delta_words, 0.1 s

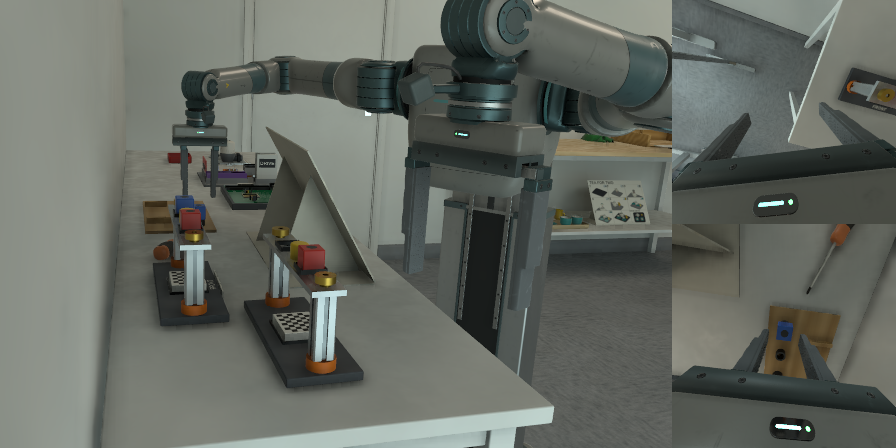R -322 334 1622, 0 100 0, -96 0 -28, 56. L 145 214 666, 1 100 0, -66 1 75, 128. Base. Camera 427, 1 24 97, 100 -5 0

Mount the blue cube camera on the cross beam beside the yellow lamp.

R down 4 tipaway 0 L right 0 B500500500
